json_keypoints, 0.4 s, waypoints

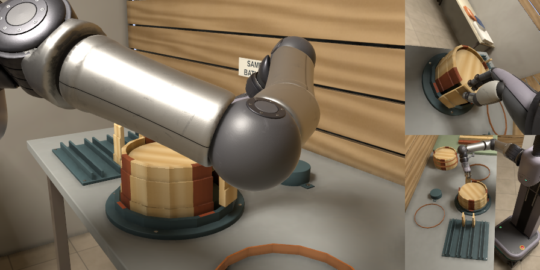R 323 -345 135, 3 7 -100, 38 92 7, 4, tips 13 31 104, 20 47 106, 5 47 105, -8 36 47. Base. Camera -383 -457 380, 93 21 -29, 22 -98 0
{"arm": {"points": [319.5, -353.1, 254.8, 318.3, -356.3, 134.3, 327.3, -334.0, 136.0], "thumb": [12.7, 30.5, 104.5], "index": [20.3, 47.0, 105.7], "middle": [5.0, 47.5, 105.3], "ring": [-8.3, 35.5, 46.6]}, "base": [0.0, 0.0, 0.000]}

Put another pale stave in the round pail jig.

{"arm": {"points": [327.2, -349.2, 250.7, 326.5, -343.9, 130.4, 334.0, -325.5, 132.9], "thumb": [13.8, 41.7, 100.5], "index": [18.3, 40.3, 103.4], "middle": [4.6, 41.8, 102.6], "ring": [-8.2, 35.1, 47.0]}, "base": [0.1, 0.1, 0.000]}
